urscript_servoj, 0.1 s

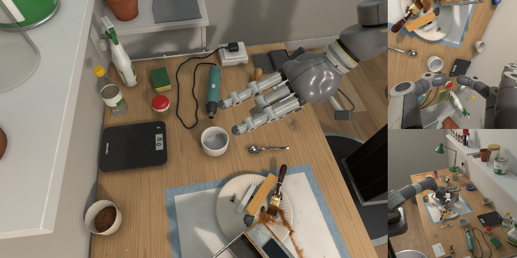R joints 79 48 105 134 -100 58 37, 569 38 269, 60 7 -80, 75 31 59, 20, tips 0 -24 157, 30 118 163, 0 19 159, -30 118 163. Torso joints 700. Camera 730 333 742, -1 -52 -86, -99 11 -5
servoj([1.3773, 0.8341, 1.8314, 2.3315, -1.7502, 1.0116, 0.6473])
rq_move(222)
set_thumb([0.000, -0.024, 0.157])
set_index([0.030, 0.118, 0.163])
set_middle([0.000, 0.019, 0.159])
set_ring([-0.030, 0.118, 0.163])
set_torso([0.700])

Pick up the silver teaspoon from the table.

servoj([1.3588, 0.8246, 1.7961, 2.3199, -1.6944, 1.0222, 0.4584])
rq_move(218)
set_thumb([0.000, -0.024, 0.158])
set_index([0.030, 0.121, 0.160])
set_middle([0.000, 0.022, 0.159])
set_ring([-0.030, 0.121, 0.160])
